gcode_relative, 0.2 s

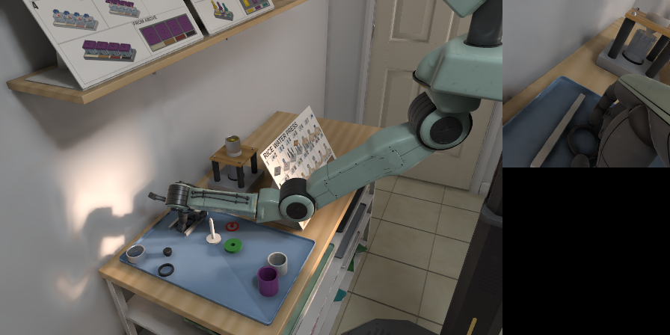R 767 228 7, 25 6 -97, 23 -97 0, 31, tips 21 22 131, 21 91 132, 8 52 90, -13 48 80. Base. Camera -70 902 877, 53 -66 -53, -80 -59 -6

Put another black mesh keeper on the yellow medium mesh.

G91 G1 X0.1 Y0.1 Z-0.8 A0.0 B0.0 C0.0 S30.1
M100 (thumb) 0.5 1.6 -1.7
M100 (index) 0.4 -1.7 -1.3
